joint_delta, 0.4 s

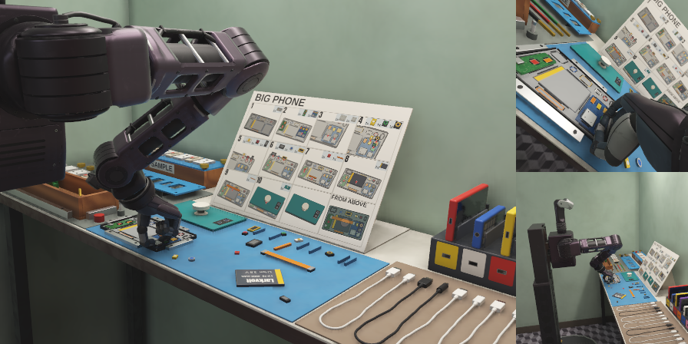R joints 94 -3 -134 124 39 -81 146, 357 47 3, 1 0 -100, 100 -1 1, 4, tips 15 26 90, 16 49 91, 5 38 54, -8 36 49, -18 35 44. Torso joints 640. Base. Camera -247 -711 387, 74 63 -24, 65 -76 3

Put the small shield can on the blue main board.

R475495486476485507499496t502517492i503484491m500500499r500501499l500500499 T499 B500500500
